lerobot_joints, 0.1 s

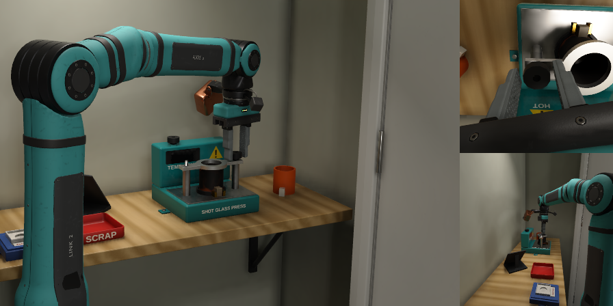R joints 16 -2 99 0 83 -79, 611 -156 131, 0 0 -100, -89 46 0, 39. Camera -1045 -707 573, 92 31 -25, 33 -94 2
{"j1.pos": 15.9, "j2.pos": -2.5, "j3.pos": 99.2, "j4.pos": 0.2, "j5.pos": 83.2, "j6.pos": -78.6, "grip.pos": 35}

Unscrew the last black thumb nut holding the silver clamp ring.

{"j1.pos": 15.9, "j2.pos": -2.5, "j3.pos": 99.2, "j4.pos": 0.2, "j5.pos": 83.2, "j6.pos": -46.1, "grip.pos": 35}
